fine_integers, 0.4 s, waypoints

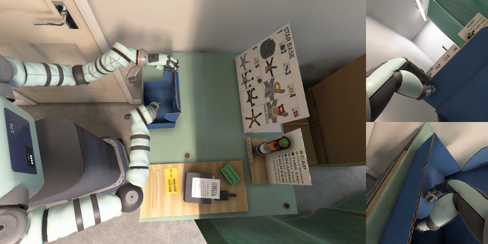R 521 57 20, 5 -17 -98, 62 78 -10, 50, tips 13 8 105, 18 71 106, 4 70 105. L 639 133 248, 64 -22 -74, -70 24 -68, 0, tips 13 -33 104, 18 -45 106, 3 -43 105. Base. Camera 493 -245 930, 15 24 -96, 94 -33 7
52135,5725,1960,9951,28653,-2181,5003,1273,811,10474,1754,7116,10597,357,7033,10534,63891,13266,24793,-15027,21064,-8218,0,1258,-3333,10372,1769,-4467,10614,343,-4341,10513,0,0,0

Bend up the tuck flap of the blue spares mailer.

52207,5643,981,9965,28703,-2584,5455,1287,789,10473,2046,7950,10539,361,7053,10537,64046,13360,21756,-13517,19087,-10666,0,1563,-5364,9462,1601,-2595,9764,426,-3622,10139,17,4,0
